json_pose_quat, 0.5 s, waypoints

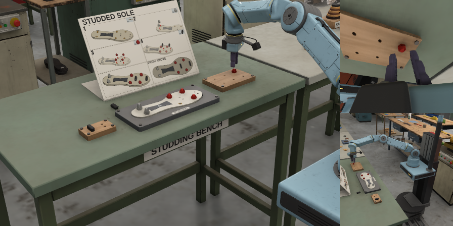R 738 -173 939, 0 0 -100, 50 -87 0, 26. Base. Camera -480 1065 1608, 71 -54 -45, -62 -79 -3
{"arm": {"position": [0.738, -0.173, 0.939], "rotation": [0.002, 0.966, 0.257, 0.000], "gripper": 0.026}, "base": [0.000, 0.000, 0.000]}

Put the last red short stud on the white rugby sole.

{"arm": {"position": [0.739, -0.178, 0.913], "rotation": [0.002, 0.969, 0.248, 0.000]}}
